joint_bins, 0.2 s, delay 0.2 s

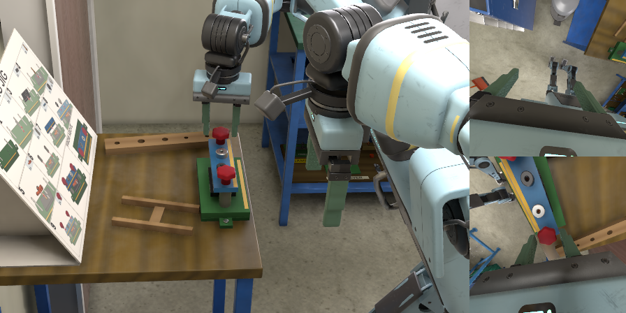R joints 122 68 -93 133 -87 90 -17, 372 -282 108, 0 0 -100, 99 -14 0, 46. L joints 13 129 56 129 -38 90 -117, 285 230 335, 0 0 -100, 0 -100 0, 110. Torso joints 409. Base. Camera 486 960 876, -10 -83 -56, -100 9 5

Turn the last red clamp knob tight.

128 128 128 128 128 128 129 14 128 128 128 128 128 128 128 255 128 128 128 128
